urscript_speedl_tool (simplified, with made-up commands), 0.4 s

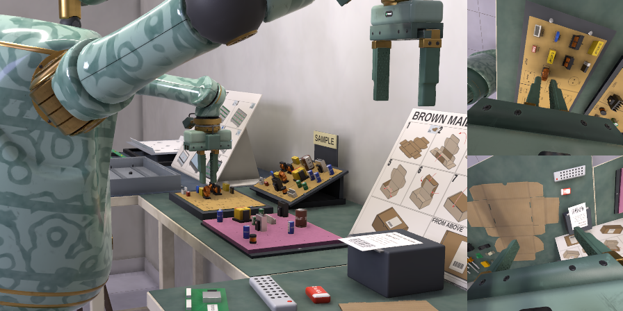R 228 51 938, 0 100 0, -28 0 96, 110. L -64 301 1705, 0 100 0, 92 0 40, 18. Base. Camera 374, 0 14 99, 100 0 0

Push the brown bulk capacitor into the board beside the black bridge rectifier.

right: speedl(in_tool([0.000, 0.000, 0.000, 0.00, 0.00, 0.00]), a=5)
right: rq_move(0)
left: speedl(in_tool([-0.184, 0.046, -0.007, 0.00, 0.00, -0.88]), a=5)
left: rq_move(177)
set_base([0.000, 0.000, 0.000])
